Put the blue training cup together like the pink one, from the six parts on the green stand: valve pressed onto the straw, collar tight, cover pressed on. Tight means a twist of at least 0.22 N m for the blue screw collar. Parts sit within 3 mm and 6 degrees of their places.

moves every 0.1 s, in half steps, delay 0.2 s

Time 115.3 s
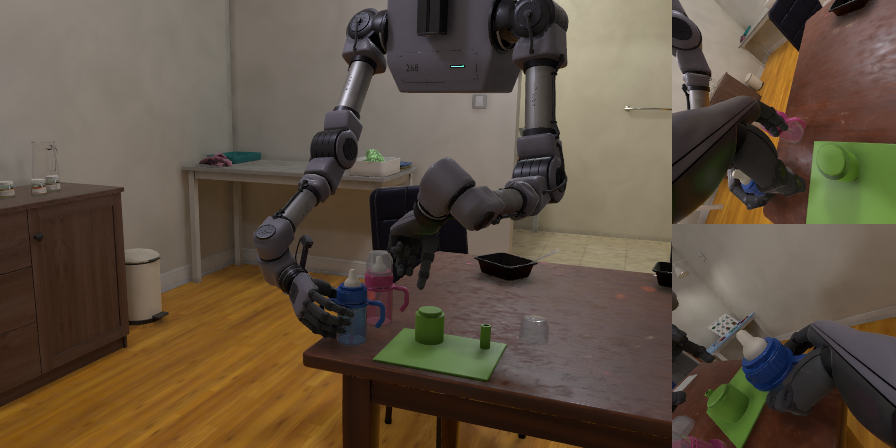C511 R508605554591534477475501403053t515514624i524581625m505581625r486581622l466575609e500534638 L544589555482598498521502402072t515497625i524410626m505410626r489460566l473463559e611545584

Ri501485498r497497500 L606528503497510510500
Ri501485498r497497500 L606526503497512510500
Ri501485498r497497500 L609526502499512511500
Ri501485498r497497500 L607526501499512511500
Ri501485498r497497500 L603526501497512510500
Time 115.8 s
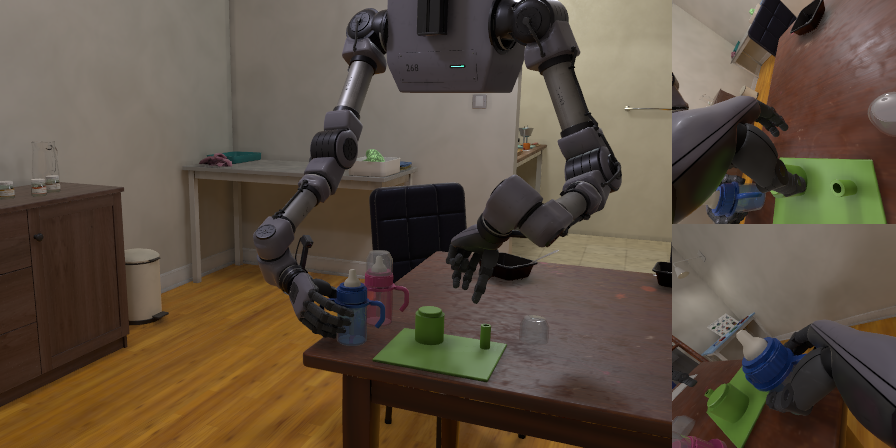C511 R508605554591534477475501403053t515514624i524581625m505581625r486581622l466575609e500534638 L572595556472596498511501401072t515497625i524410626m505410626r489460566l473463559e639539585

Ri501485498r497497500 L604528503497510510500
Ri501485498r497497500 L596524501499510511500
Ri501485498r497497500 L575518501498508508500
Ri501485498r497497500 L553514500500506504500
Ri501485498r497497500 L527508501
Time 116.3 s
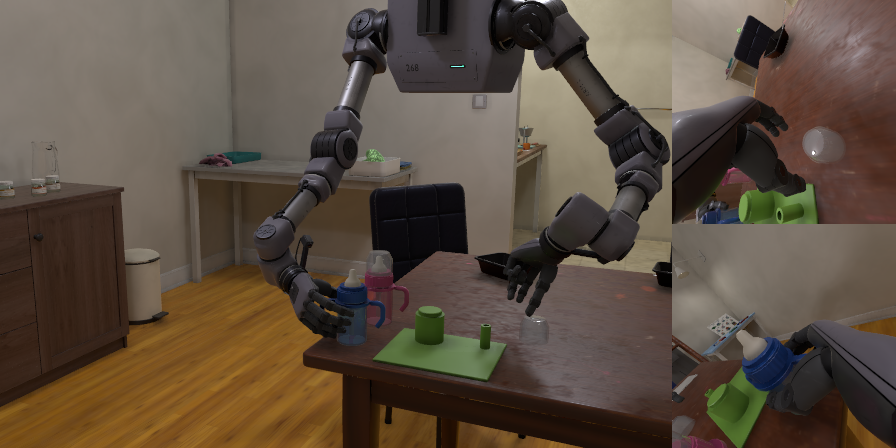C511 R508605554591534477475501403053t515514624i524581625m505582625r486581622l466575609e499534638 L596601556463593499502500400072t515497625i524410626m505410626r489460566l473463559e659528585

Ri501485498r497497500
Ri501485498r497497500
Ri501485498r497497500
Ri501485498r497497500
Ri501485498r497497500 L500500500
Ri501485498r497497500
Rt503529493i501485498r497497500
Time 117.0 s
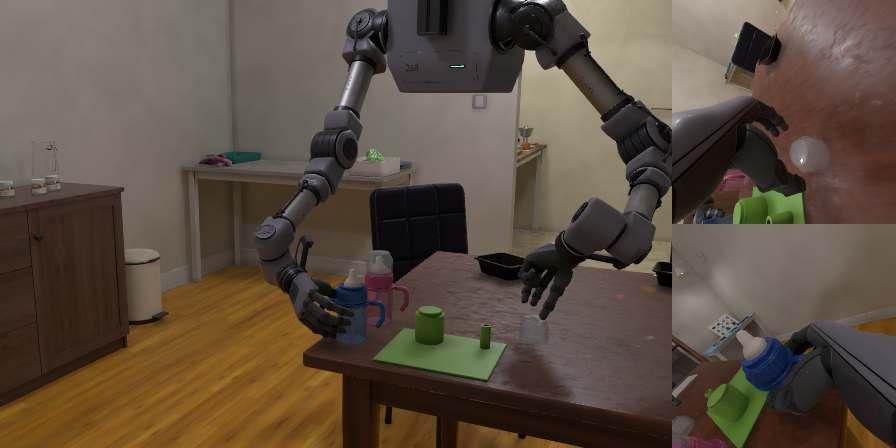C511 R508605554591534477475501403053t515514624i524581625m505582625r486581622l466575609e500534638 L600602556463593500500500400072t515497625i524410626m505410626r489460566l473463559e660527585

Ri501485498r497497500
Ri501485498r497497500
Ri501485498r497497499 L500502500
Rt502529494i501484498r497497499 L501520503499500502500
Ri501484498r497497500 L501542503
Ri501485499r497497500 L501550503
Ri501484498r497497500 L498548499i500499500m500501500
Ri501484498r497497500 L500532500498500499500t500496500i500502500m500505500
Ri501484498r497497500 L500514500t500492500i499506500m500508500
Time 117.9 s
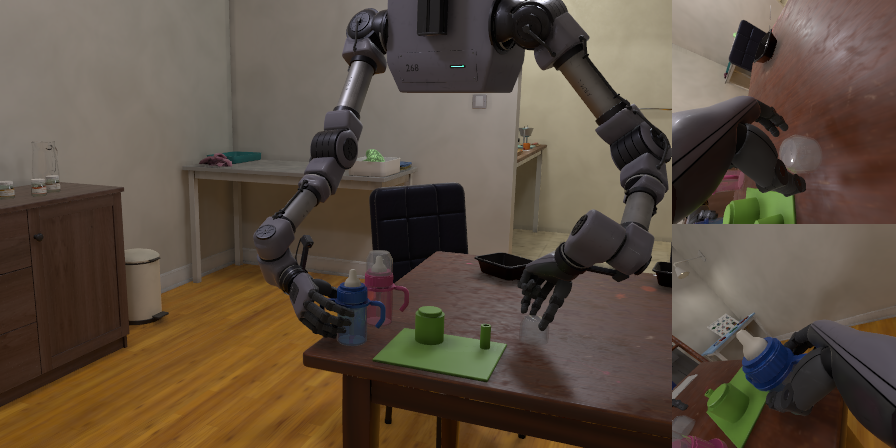C511 R508605554591534477475500403053t515514624i524581626m505582625r486581622l466575609e500534638 L600611557462592500500500400072t515497625i524410626m505410626r489460566l473463559e655531587

Ri501484498r497497500 L502504501t500490500i499509500m500510500
Ri501484498r497497500 Lt500489500i499509500m500511500
Rt503529494i501484498r497497500 Lt500490500i499510500m500511500
Ri501484498r497497500 L500500500t500502500i499510500m500501500
Ri501484498r497497500 Lt500501500i500501500m500502499
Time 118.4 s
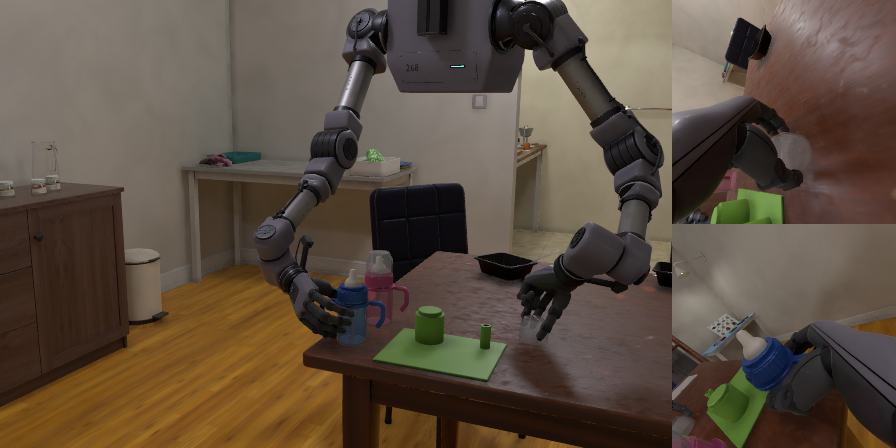C511 R508605554591534477475501403053t515514624i524581626m505582625r486581622l466575609e499534638 L600614556462593499500499400052t515487625i524420626m505421626r489460566l473463559e655532587

Ri501484498r497497500 Lt501485498i500505499m500508497r500500499l500500499
Ri501484498r497497500 Lt503466493i499511497m500516495r500500497l500500498
Ri501484498r497497500 Lt504455486i499519495m500521493l500500497
Ri501484498r497497500 L500498500t503458487r500500497
Ri501484498r497497500 L497482501500498500500t504458486i498522495m500524492r500500497l500500498
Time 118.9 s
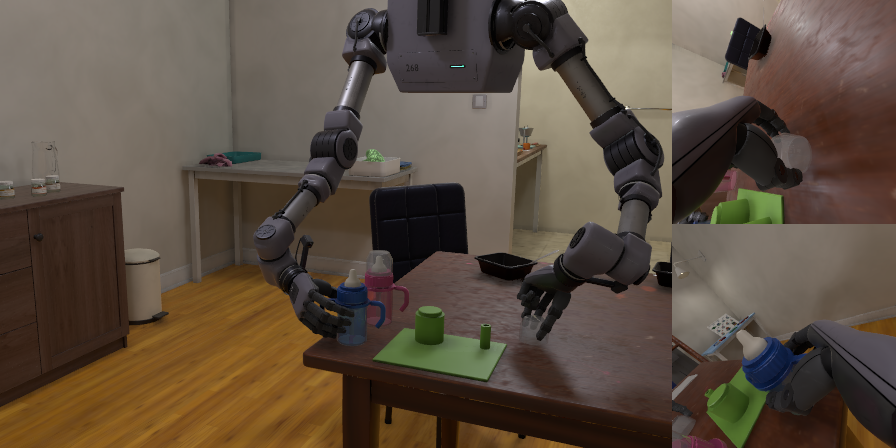C511 R508605554591534477475500403053t515514624i524581626m505582625r486581622l466575609e499534638 L600614556462593499500499400047t515485624i523423625m505423625r489460564l473463558e655532587

Ri501484498r497497500 L491464500500494500500l500500498
Ri501484498r497497500 L469450498500492500500m500524492r500500497l500500498
Ri501484498r497497499 L442444497500490500500
Ri501484498r497497499 L419444498500488500500r500499497l500499498
Ri501484498r497497500 L411448498502488501500
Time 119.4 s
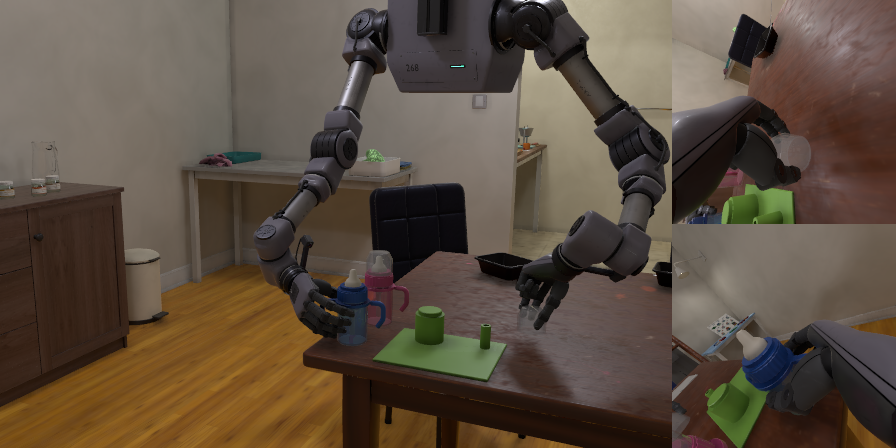C511 R508605554591534477475500403053t515514624i524581626m505582625r486581622l466575609e499534638 L596606556462593498505499400044t514484624i523425625m505424625r489460560l473463554e657530587

Ri501484498r497497500 L409450499502490501500
Ri501484498r497497500 L407450498500490500500t505458485r500499498l500499498
Ri501484498r497497500 L405450497500488500500
Ri501484498r497497500 L408450496502486501500
Ri501484498r497497500 L405448497502486501500
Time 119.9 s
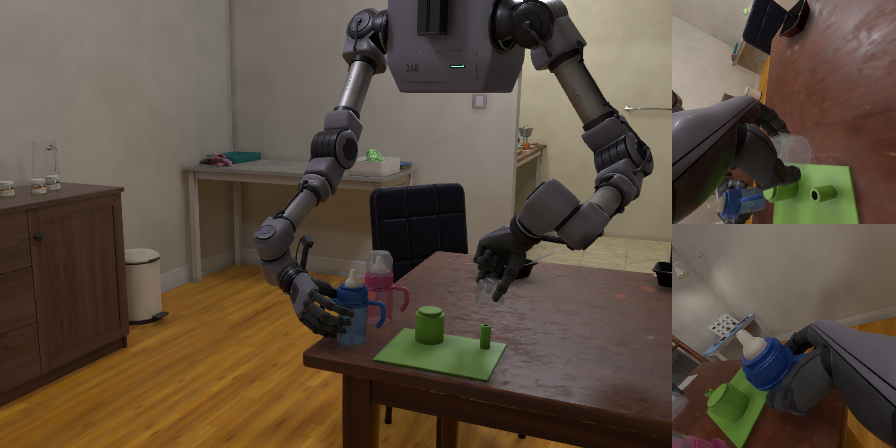C511 R508605554591534477475500403053t515514624i524581626m505582625r486580622l466575609e499534638 L572592556463593494515499401044t514484624i523425625m505424625r488458557l473461552e644537586

Ri501484498r497497500 L405450497499488502500r500499500l500499500
Ri501484498r497497500 L409452499500488500500
Ri501484498r497497500 L409450499502488501500
Ri501484498r497497500 L405448497502488501500
Ri501484498r497497500 L405450497500488500500
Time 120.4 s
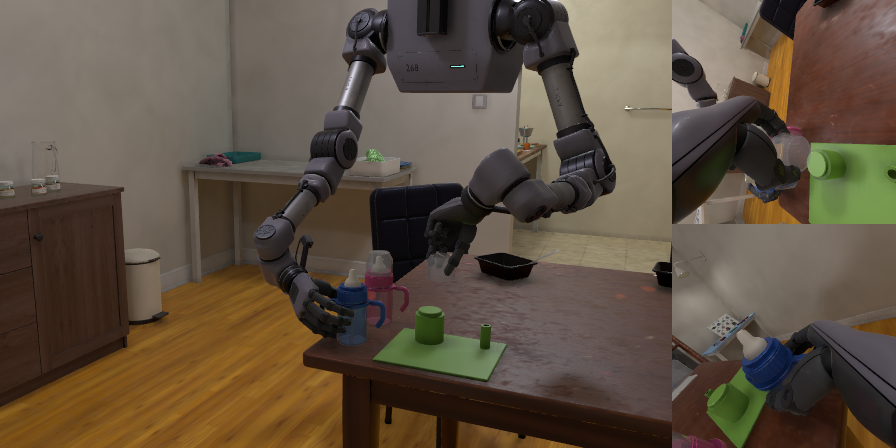C511 R508605554591534477475500403053t515514624i524581626m505582625r486581622l466575609e500534638 L548579555464593490527500404044t514484624i523424625m505424625r488457556l472460551e624544585

Ri501484498r497497500 L410452497500486500500
Ri501485498r497497500 L407452498499486502500
Ri501484498r497497500 L404466499499484502500
Ri501484498r497497500 L404486499500482500500
Ri501484498r497497500 L425528499500482500500
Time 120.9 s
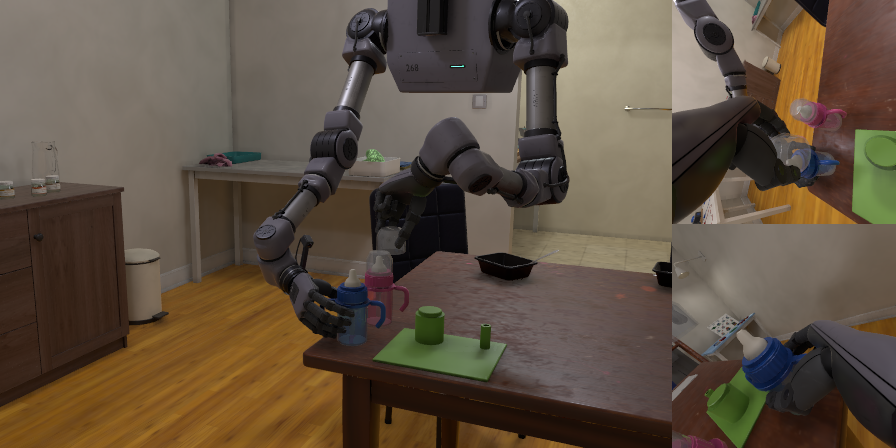C511 R508605554591534477475500403053t515514624i524581625m505582625r486581622l466575609e499534638 L521566554465593485539500408044t514484624i523424625m505424625r488457556l472460551e600545585

Ri501484498r497497500 L454566499500484500500
Ri501485498r497497499 L483576502500488500500
Ri501485498r497497499 L495562502
Rt502529494i501484498r497497500 L501534498499498502500
Ri501484498r497497500
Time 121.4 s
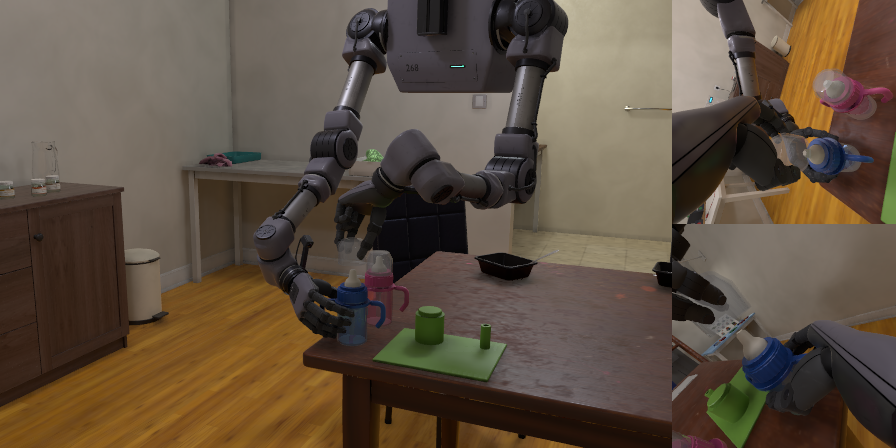C511 R508605554591534477475500403053t515514624i524581625m505582625r486580621l466575609e500534638 L509577554468593482550500413044t514484624i523424625m505424625r488457556l472460551e592545590

Ri501484498r497497500 Lt506458486
Ri501485498r497497500
Ri501485498r497497500
Ri501485498r497497500
Ri501484498r497497500
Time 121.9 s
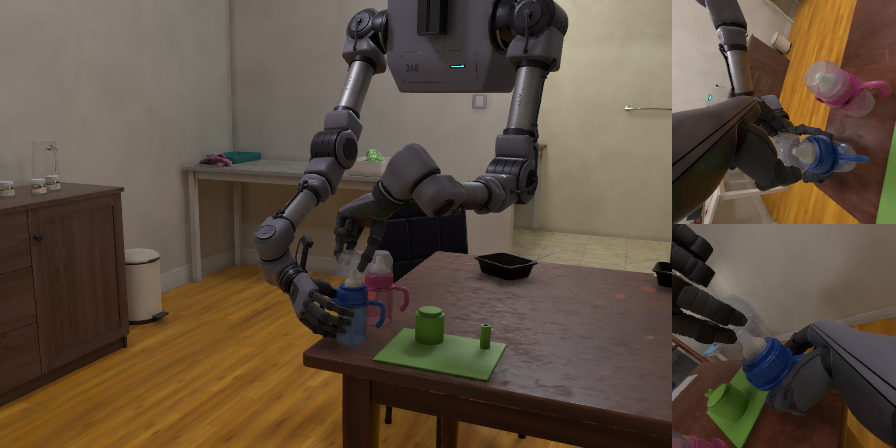C511 R508605554591534477475500403053t515514624i524581625m505582625r486581622l466575609e499534638 L509580554468593481550500414046t516485624i523424625m505424625r488457556l472460551e593545590

Ri501484498r497497500
Ri501484498r497497500
Ri501485498r497497500
Ri501485498r497497500
Ri501485498r497497500 L502506504494500503500
Ri501484498r497497500 L504514509486500508500
Ri501484498r497497500 L507518513483500509500
Ri501485498r497497500 L505518512483500509500
Ri501485498m500490499r497497500 L503514506
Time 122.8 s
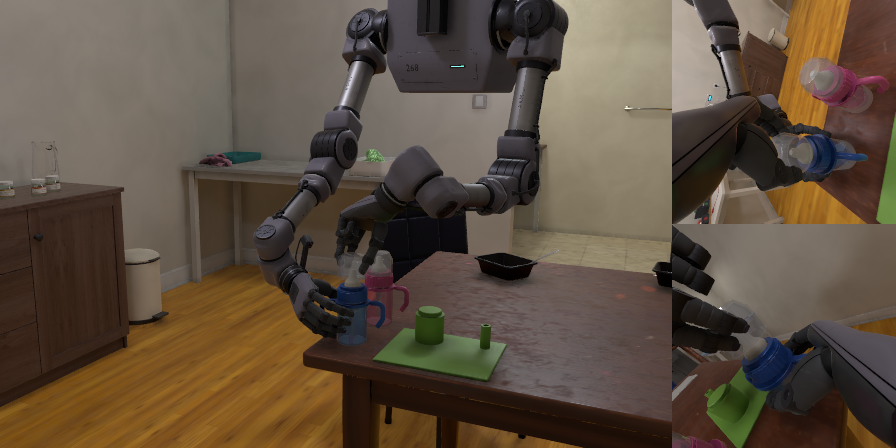C511 R508605554591534477475500403053t515514624i524581626m505582625r486581622l466575609e499534638 L510582555464590474550496414047t516486625i523424625m505424626r488457556l472460551e596547595

Ri501485498r497497500 L501512503496500502500
Ri501484498r497497500 L498508496
Ri501484498r497497499 L496506495
Ri501484498r497497499 L497504494507500495500
Ri501484498r497497500 L497504494515500490500
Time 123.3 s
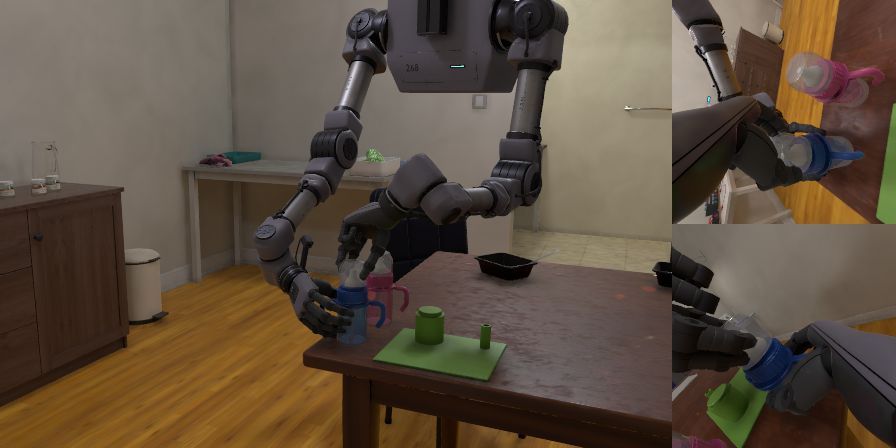C511 R508605554591534477475500403053t515514624i524581626m505582625r486581622l466575609e499534638 L510585555461587470551493414047t516486625i523424625m505424626r488457556l472460551e597548597

Ri501484498r497497500 L497506494517498491500t503456485
Ri501484498m500490498r497497500 L498506496514500492500
Ri501484498r497497500
Ri501484498r497497500
Ri502484498r497497500 L502504501
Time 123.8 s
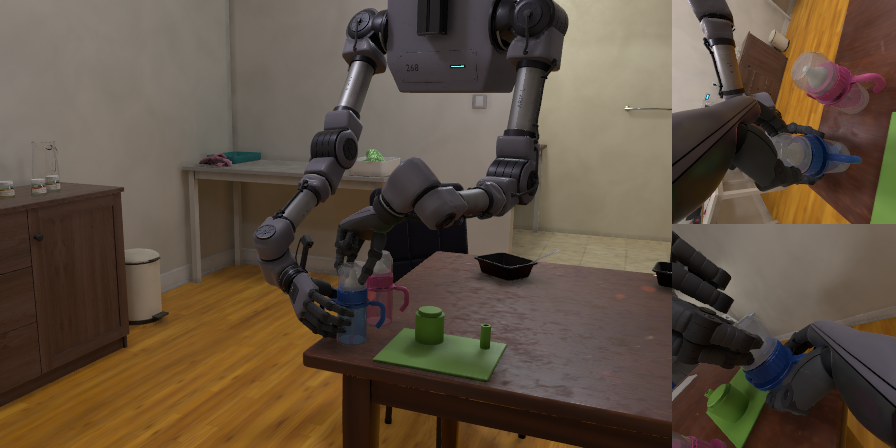C511 R508605554591534477475500403053t515514624i524581626m505582625r486580622l466575609e499534638 L509586554468593480550499414047t515486624i523424625m505423626r488457556l472460551e593546592

Ri502484498r497497500
Ri502484498r497497500 L500504500
Ri502484498r497497500 L498510499
Ri502484498r497497500 L498516499
Ri502484498r497497500 L498524499
Ri502484498r497497500 L500530500
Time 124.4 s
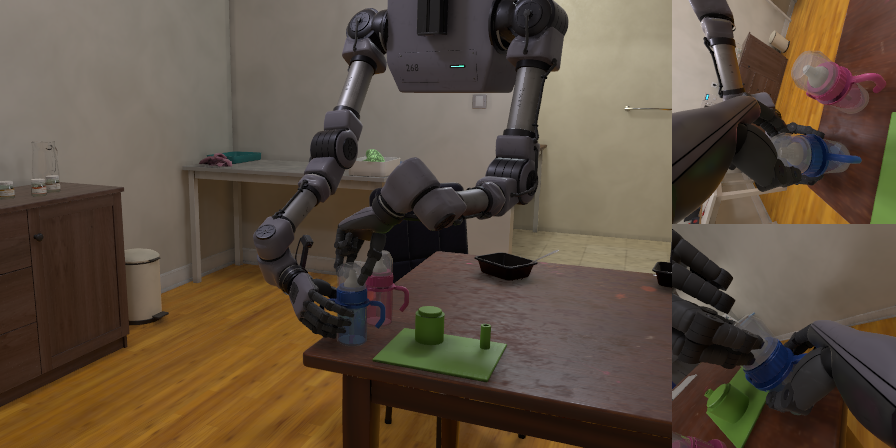C511 R508605554591534477475501403053t515514624i524581626m505582625r486581622l466575609e499533638 L509587554467592480550499414047t514486624i523424625m505424625r488457556l472460551e593546592

Ri501484498r497497500 L500528500
Ri501484498r497497500 L502528501
Ri501484498r497497500
Ri501484498r497497500
Ri502484498r497497500
Ri502484498r497497500 L502518501
Ri502484498r497497499 L503508502
Ri502484498r497497499 L503500502
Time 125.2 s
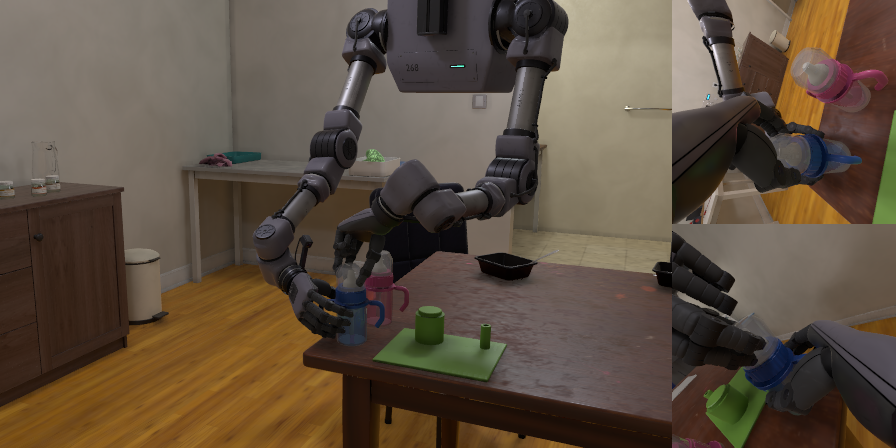C511 R507605554591534476475501403053t516514624i524581626m505582625r486580622l466575609e499533638 L509587554467592480551500414047t513487624i523425625m505424625r488457556l472460551e593546592

Ri502484498r497497500 L503492499501500498500
Ri502484498r496498500 L500490500
Ri502484498r496497500
Ri502484498r496497500 L500494500
Ri502484498r496497500
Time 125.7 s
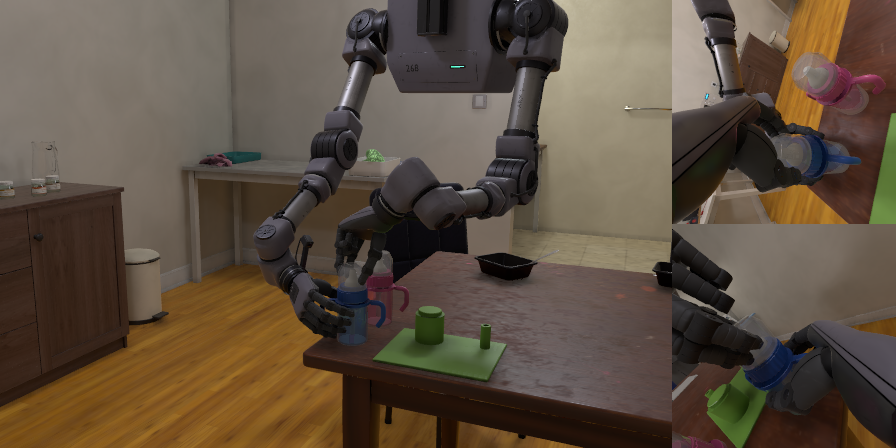C511 R508605554591534477475500403053t516514624i524581626m505582625r486580622l466575609e500534638 L509586555468593481551499414047t514487624i523424625m505424625r488457556l472460551e593546592

Ri502484498r496497500 L500496500t503463490i499518496m500519494
Ri502484498r496497500 L500500500t501486498i499507499m500508498
Rt500524496i500487499m500492499r499498500 L500504500t500501500i500499500m500500501
Rt500509499i501495500m500497500r499499500 Lm500499500
Rt500499500i500501500m500501500r500501500 Li500499500
R497500501l500501500 Lt500499500m500499499
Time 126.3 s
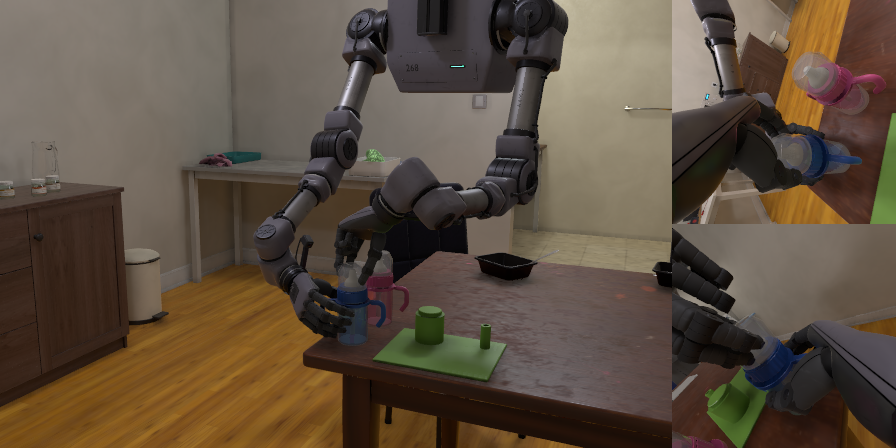C511 R508605554591534477475501403053t516514624i524582626m505582626r486581622l466575609e500534638 L509586555468593481550500414052t514489624i523423625m505422626r488457556l472460551e593546592

Rt500499500r500501500l500502500 Lt500502500i500498500m500498500
Ri500501500m500501500r500501500 Lt500505500i501494500m500494500r500501502l500501502
Rt500498500i500502500m500502500r500503500l499503500 Lt500506500i501489500m500491500r500501505l500501504
Rt500493500i501506500m500506500r499506500l499505500 Lt500506500i501489500m500490500r500501505l501502505
Rt500490500i501508500m500508500r499509500l498512500 Lt501504500r500501506l500501505
